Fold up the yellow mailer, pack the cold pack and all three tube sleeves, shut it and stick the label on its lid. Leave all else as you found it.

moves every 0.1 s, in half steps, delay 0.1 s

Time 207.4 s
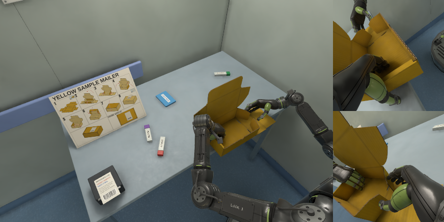C548 R606710418432542440437507577052t516520625i521586626m504588625r488589621l472590609e691714367 L551719388492600495415491448082t515503624i521406626m504406625r487409622l472408608e527685309

R444500468t499481500i501506499
R481500492500502500500t500482499i501506499
R530500514503506502500t500489499
R559500527505510503500t501493499i500503499e530504485
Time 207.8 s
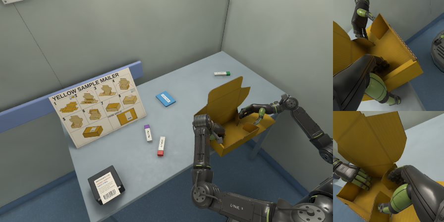C548 R600710414431542441438507578075t515502624i521591625m504591625r488591621l472592608e690715365 L551719388493600496415491448082t515503624i521405626m505406625r487409622l472408608e527685309

R562500527503510502500t500504500i500496500m500495500r500495500l500496501
R534498517508510496500t500507500i500493500
R503496507515510486500t500507501l500497501
R481492499518510481500m500499500
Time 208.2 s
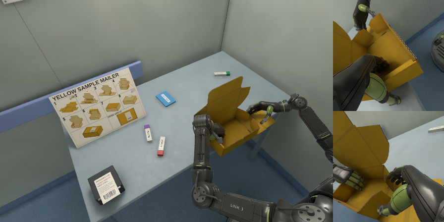C548 R609710418427546449444503583069t515503624i521587625m504587625r488586621l472589609e695716363 L551719388493600496415491448082t515503624i521406626m504406625r487409622l472408608e527685309

R476492495518510481500t500508501i500496501m500498500
R461500482511506488500t500505500i500498501m500499500r500501500
R446506469t500498500i500504500m500503500r500504500l500503499
R450506470t500486500i500514500m500513500r500512500l500510496
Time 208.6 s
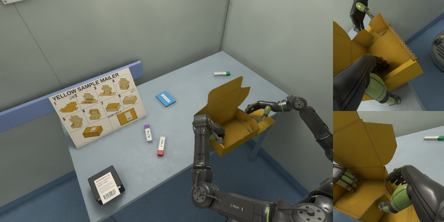C548 R602710416431559458449500586060t515510625i521584626m504585625r488587621l472588609e692716363 L551719388493600496415491448082t515503624i521406626m504406625r487409622l472408608e527685309

R466504478500500500500t500485500i500514500r500511500l500510496
R478502487t501487499i500512499
R480502486t501491498i500508499r500503500
R480502486t501493498i500505499r500501500
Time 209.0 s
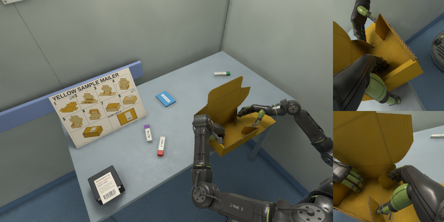C548 R596711412431559458449500586088t514495625i521599626m504598625r488598621l472599605e688717361 L551719388493600496415491448082t515503624i521406626m505406625r487409622l472408608e527685309

R480502486
R484500488t501498500m500502500r500502500l500501500
R490500493t501497500i500503500m500505500r500505500l500504498
R494500498t501497499i500504499m500507500r500507500l500505497
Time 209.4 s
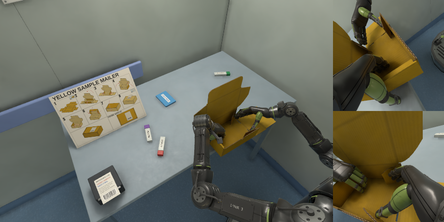C548 R592711409431559458449500586095t514491624i521602625m504599625r488600622l472600605e686718360 L551719388493600496415491448082t515503624i521406626m504406625r487409622l472408608e527685309

Rt501497499m500506500
Rt501497499i500503499r500503500
Rt501497499
Rt501496499i501504499
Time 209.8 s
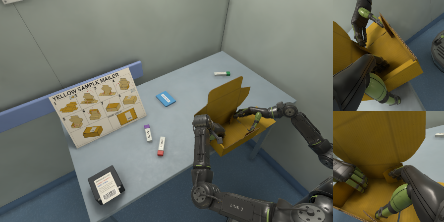C548 R591711409431559458449500586096t515490623i521604625m504606626r487607622l473601604e686718360 L551719388493600496415491448082t515503624i521406626m504406625r487409622l472408608e527685309

hold
R502498501i501503499
hold
R502500501
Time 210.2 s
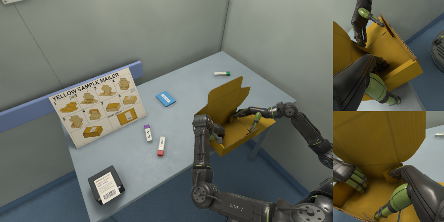C548 R592711409431559458449500586096t515488623i521606624m504606626r487607622l473601604e686718360 L551719388493600496415492448082t515503624i521406626m504406625r487409622l472408608e527685309

hold
R500500503t500498499i500502499
hold
R500500500
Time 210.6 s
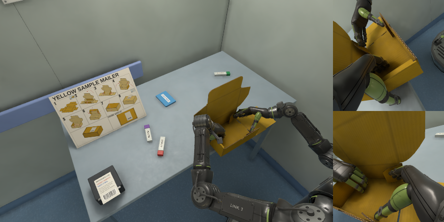C548 R592711409431559458449500586096t516487623i522605624m504606626r487607622l473601604e686718361 L551719388493600496415491448082t515503624i521406626m505406625r487409622l472408608e527685309

R497500498
R493500495i499504499
R491498496
R491498496
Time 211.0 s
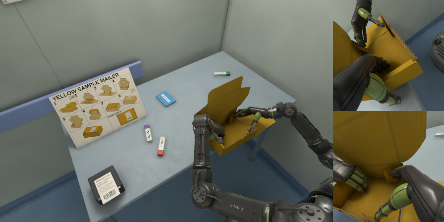C548 R591711409431559458449500586096t515487623i520607624m504606626r487607622l473601604e685718360 L551719388493600496415491448082t515503624i521406626m504406625r487409622l472408608e527685309

R492500494
R493500495t501499500i501501500
hold
R500498500t500514502i501484502m500490500r500489500l500490505
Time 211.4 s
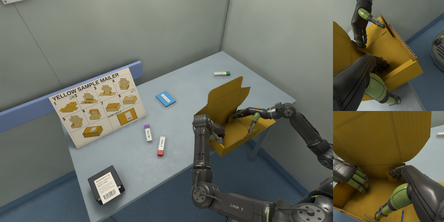C548 R589711408431559458449500586096t515488623i521608623m504606626r487607622l473601604e685718360 L551719388493600496415491448082t515503624i521406626m505406625r487409622l472408608e527685309

R505498503t500513501i500487502m500488500r500488500l500489505
R510498507t500513500i500486500m500489499r500489500l500495502
R511496508t500503500i500496500l500498501
R510496507t500503500i500496500m500495500r500495500
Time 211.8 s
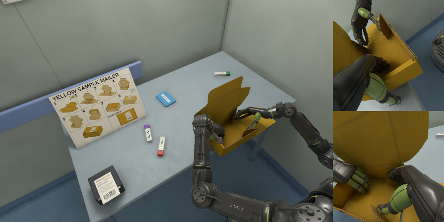C548 R591711409431559458449500586072t515504624i521590625m504592625r488593622l473590609e686718361 L551719388493600496415491448082t515503624i521406626m504406625r487409622l472408608e527685309

R510496507t500510500i500496500r500495500
R515496510t501521499i500490500m500495500
R524492517t502528496i500486499m500493499
R531490522t501513499i500492500
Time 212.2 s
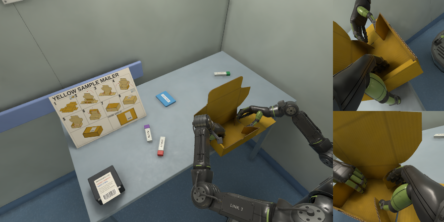C548 R594710411431559458449500586043t516524623i521579625m504586625r488589622l473590609e688717362 L551719388493600496415492448082t515503624i521406626m504406625r487409622l472408608e527685309

R534490522t500497500i500501500m500498500
R540484526t499487502i500506501m500502501e519492511
R554470534t499487501i500507500e523486519
R553466533t499484501i500508500m500503501r500499500l500499500
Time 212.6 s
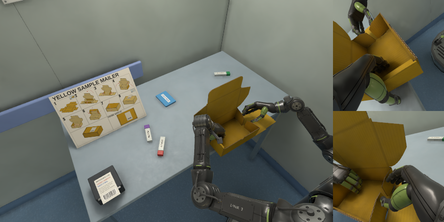C548 R604706417431559458449500586050t515518624i521582626m504585625r488589622l473590609e692715365 L551719388493600496415492448082t515503624i521405626m505406625r487409622l472408608e527685309

R529480518t500488500m500503500r500500499l499500500
Rt500492500i500504500r500501500
Rr500501500l500501500
hold
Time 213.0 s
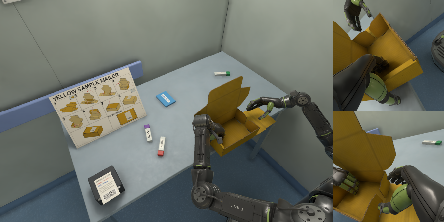C548 R607703419431559458449500586067t515506624i521588626m504588625r488589621l472591609e694713367 L551719388493600496415492448082t515503624i521406626m505406625r487409622l472408608e527685309

hold
hold
R500498497
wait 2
R503502500504498501500
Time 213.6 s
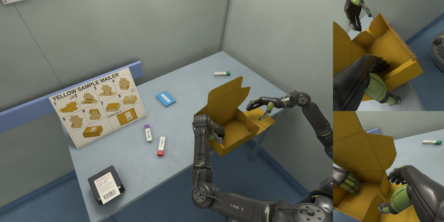C548 R607703419431559458449500586067t515506624i521588626m504588625r488589621l473590609e694714367 L551719388493600496415492448082t515503624i521406626m505406625r487409622l472408608e527685309

R521508495517494504500
R540514489529492508500 L502520497
R549516486535490510500
R550518484535490510500
